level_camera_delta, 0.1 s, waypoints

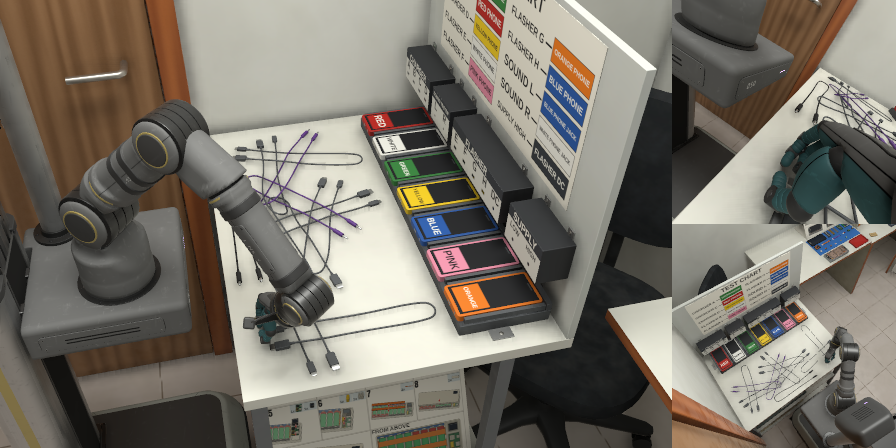R -147 956 827, -30 95 -7, -24 0 97, 2, tips 15 28 89, 16 50 90, 5 37 62. Base. Camera 1760, -1 65 76, 100 1 0

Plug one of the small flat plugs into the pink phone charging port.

R503506500500500500506t500496501i499504501m500500501
